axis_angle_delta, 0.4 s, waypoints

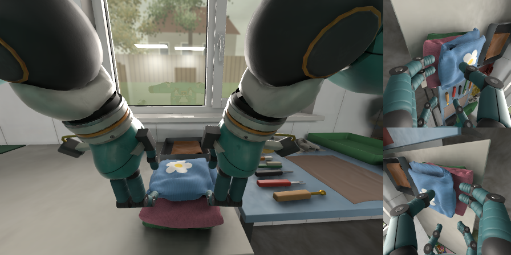R 422 -46 923, 49 13 -86, -87 1 -49, 44, tips 0 -31 145, 12 30 147, -12 30 147. L 422 82 921, 49 -11 -86, 87 0 50, 44, tips 0 31 146, 12 -30 147, -12 -30 147. Base. Head 0 15. Camera 201 0 1086, 97 0 -26, 0 -100 0

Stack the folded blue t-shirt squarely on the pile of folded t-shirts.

right position: 0.2 -1.9 4.1; rotation: -0.13 0.99 -0.05 14.1; gripper: 4.5; thumb: 0.0 -0.1 0.0; index: 0.0 0.0 0.0; middle: 0.0 0.0 0.0
left position: 0.3 1.9 4.1; rotation: 0.13 0.99 0.03 14.1; gripper: 4.6; thumb: 0.0 0.1 0.0; index: 0.0 0.0 0.0; middle: 0.0 0.0 0.0
base: 0.0 0.0 0.0
head: 0.1 0.0
